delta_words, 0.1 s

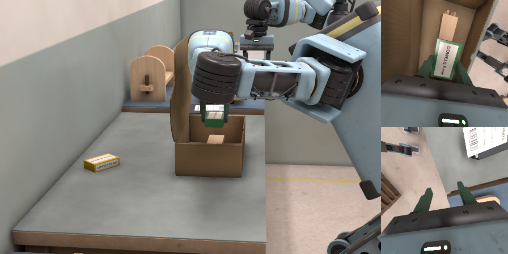R 221 360 1923, 0 100 0, -98 0 19, 61. L 64 419 1545, 2 99 17, 99 0 -13, 51. Base. Camera 548, 0 28 96, 100 1 0

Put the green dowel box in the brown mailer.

R right 0 L left 2 down 34 away 16 tipaway 0 close 2 B500500500
